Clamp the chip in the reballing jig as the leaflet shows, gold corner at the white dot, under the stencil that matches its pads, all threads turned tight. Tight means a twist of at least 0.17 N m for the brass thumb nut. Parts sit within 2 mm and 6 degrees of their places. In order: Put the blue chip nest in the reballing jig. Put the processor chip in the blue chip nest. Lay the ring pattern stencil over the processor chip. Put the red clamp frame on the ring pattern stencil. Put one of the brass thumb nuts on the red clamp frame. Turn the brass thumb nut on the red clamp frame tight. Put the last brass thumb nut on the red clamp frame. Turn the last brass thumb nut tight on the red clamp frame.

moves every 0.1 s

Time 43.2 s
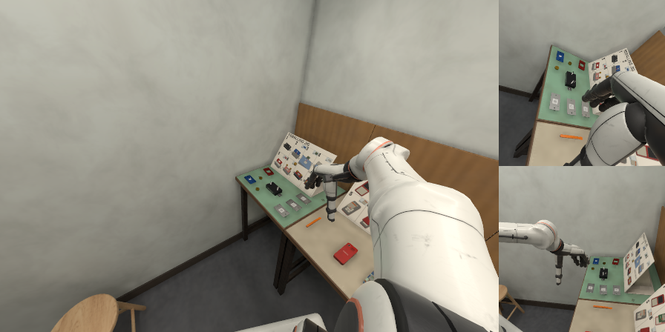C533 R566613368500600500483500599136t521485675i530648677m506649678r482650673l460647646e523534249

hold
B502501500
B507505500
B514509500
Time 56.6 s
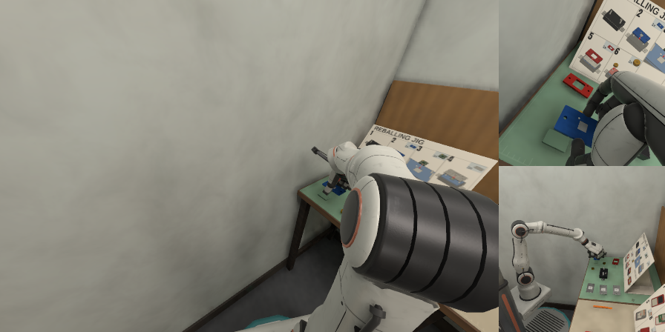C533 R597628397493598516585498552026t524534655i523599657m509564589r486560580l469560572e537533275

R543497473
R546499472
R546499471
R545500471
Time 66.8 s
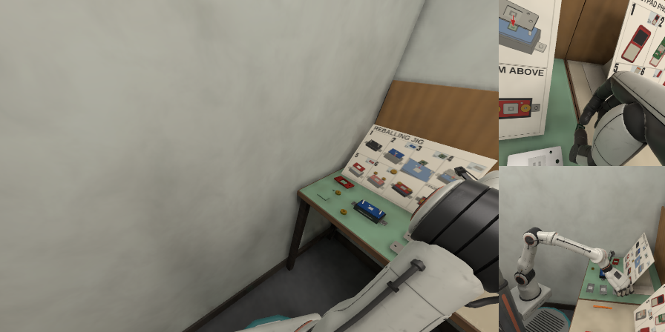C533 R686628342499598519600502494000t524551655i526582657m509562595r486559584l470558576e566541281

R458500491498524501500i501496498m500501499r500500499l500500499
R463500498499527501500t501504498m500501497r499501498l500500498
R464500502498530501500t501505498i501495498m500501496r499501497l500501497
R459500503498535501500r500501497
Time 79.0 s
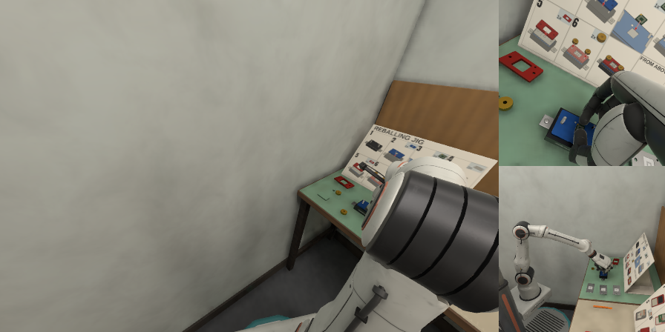C533 R629635376488598513586504551001t525550655i526582657m509564589r485561579l469560572e544534276

R499502499t500502498i500498499m500500502r500500501l501499501
Rm500499504r500499503l501499503
Rm500499505r500499504l501498503
Rm500499504r500499504l501499503
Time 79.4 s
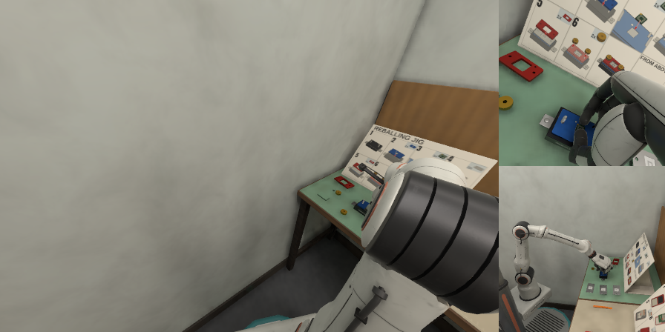C533 R628635376489598514586503551001t524550654i526582657m509562593r486559583l469558575e544534276

R500500499
R500501499
R500502500m500500502r500500501l501500501
hold
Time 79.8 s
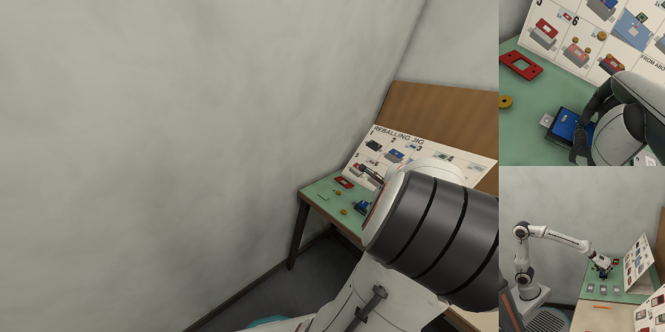C533 R629636376489598514586503551000t524550654i526582657m509562595r486559585l470558577e544534276

R500500500
hold
R499500499
hold
hold
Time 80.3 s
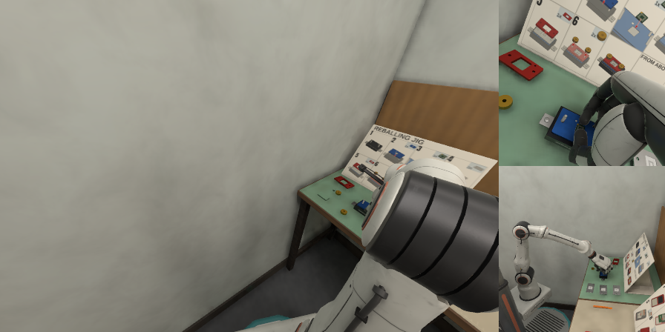C533 R629636376489598514586503551000t524550654i526582657m509562596r486559585l470558577e544534276

R500499500500501500500
hold
R499499499
hold
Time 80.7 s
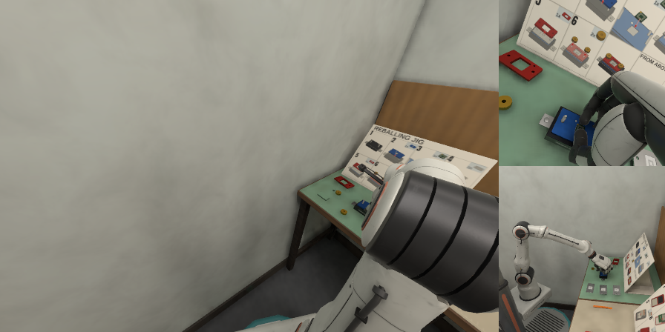C533 R629636376489598514586503550000t524550654i526582657m509562596r486559585l470558577e544534276

hold
R500500500
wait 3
Rt500501500i500499500
Rt500499500i500501500
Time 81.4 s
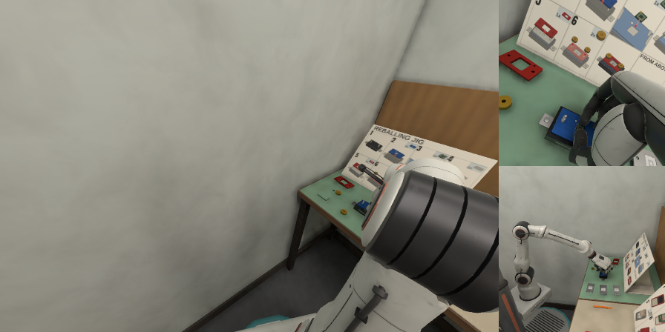C533 R629636376489598514586503550000t524550654i526582657m509562596r486559585l470558577e544534276

hold
Rt500497500i500503500
Rt500497500i499503500
Rt500497500i499504500
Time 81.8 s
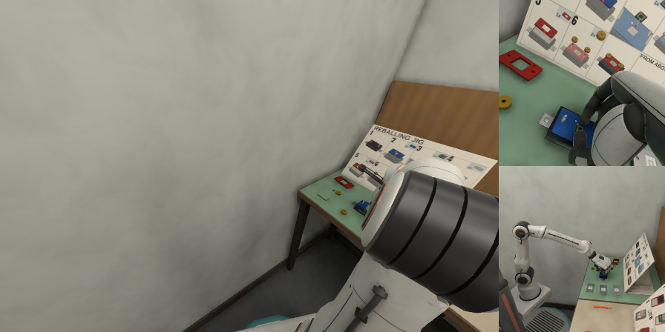C533 R629636376489598514586503550004t524548654i526584656m509562596r486559585l470558577e544534276

hold
Ri500503500
hold
hold
hold
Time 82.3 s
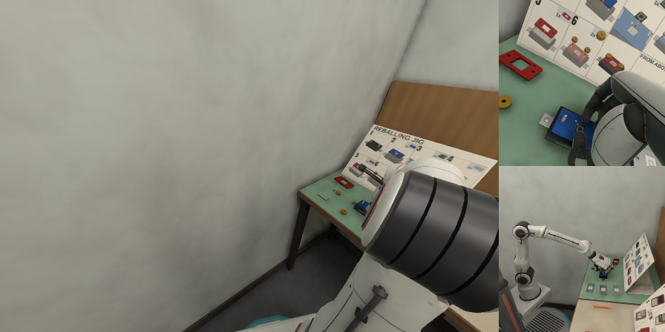C533 R629636376489598514586503550008t524546654i525587656m509562596r486559585l470558577e544534276

R499490499i500500501
R500481498t500497500i499504501m500500501r500500501l500500501
R505477491t500492500i499508500m500500505r500498504l500499502
R511480481500499500500t499486502i498513500m500500507r500497505
